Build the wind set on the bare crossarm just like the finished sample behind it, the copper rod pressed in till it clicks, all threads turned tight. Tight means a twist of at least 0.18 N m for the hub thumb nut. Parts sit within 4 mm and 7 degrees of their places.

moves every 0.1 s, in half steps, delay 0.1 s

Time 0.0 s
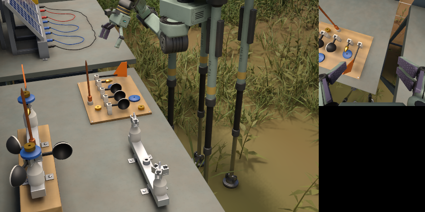C530 R443671690457586473442497581120e483670779

hold
R500494500
R500480500e498480501
R500468500e500468500
R500464500e503462501
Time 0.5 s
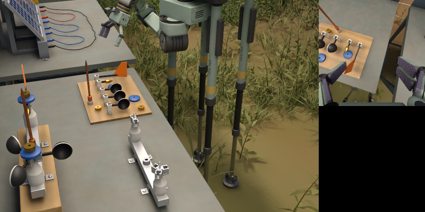C530 R443668690457586473442497581120e483668779

R500478500e503476501
R500490500e500490500
hold
hold
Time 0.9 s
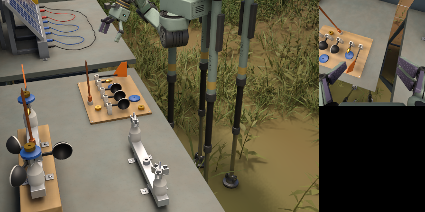C530 R443664690457586473442497581120e483663779

hold
B501503500
B501506500
B502510500
B503514500
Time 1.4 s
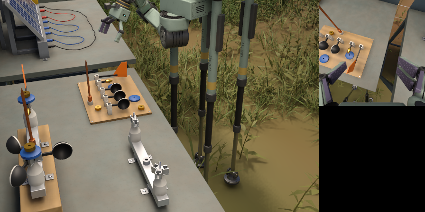C530 R443664689457586473442497581120e484663778

B505518500
B505521500
B506524500
B506527499
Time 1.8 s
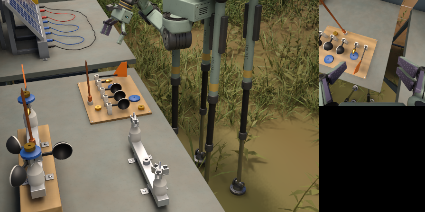C530 R447664683457586473442497581120e487663772

B507531499
B508534500
B509536500
B509538500
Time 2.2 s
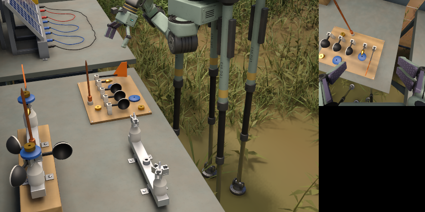C530 R453664672457586473442497581120e494663761

B510540500
B510541500
B510543499
B510545499
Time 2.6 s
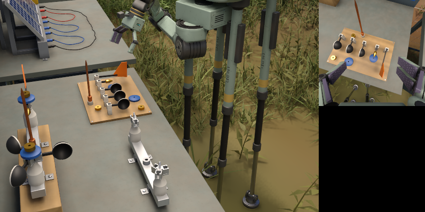C530 R461664657457586473442497581120e502663746

B511546500
B511546500
B511545500
B511545499
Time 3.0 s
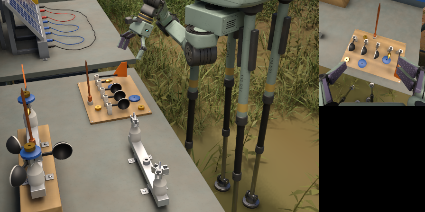C530 R471664639457586473442497581120e511663728

B511546499
B510545500
B510544500
B510542500
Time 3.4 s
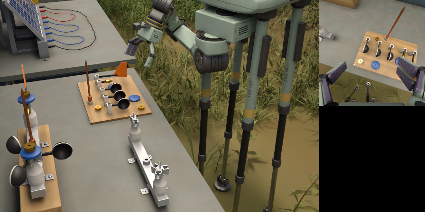C530 R480664622457586473442497582120e521663711

B510541499
B509539500
B509536500
B508535500
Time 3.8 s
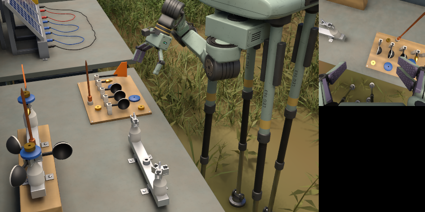C530 R488664606457586473442496582120e530663696

B508532499
B507529500
B506526500
B505523500
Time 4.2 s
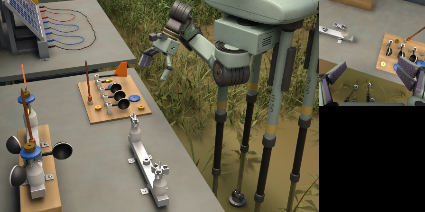C530 R495664594457586473442497582120e536663683

B505520499
B504516500
B503512500
B502508500
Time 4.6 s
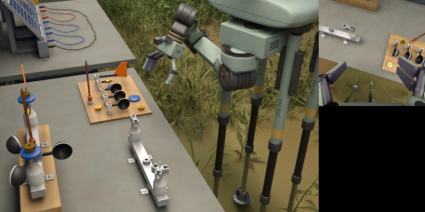C530 R499664586457586473442497582120e541663675

B501505500
hold
hold
hold
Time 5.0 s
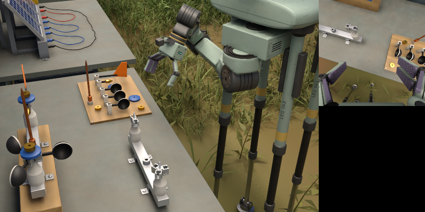C530 R501664584457586473442496582120e542663673

hold
hold
R485486506498502505500e518490508
R470470511494502511460e532484511
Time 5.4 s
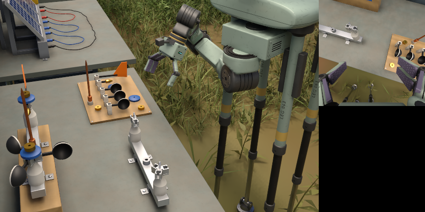C530 R500664584457586473442497582120e542663673

R459456516486504520460e537500512
R453452518482506526460e523526509
R446446521480508531460
R444442521478508532460e494554496
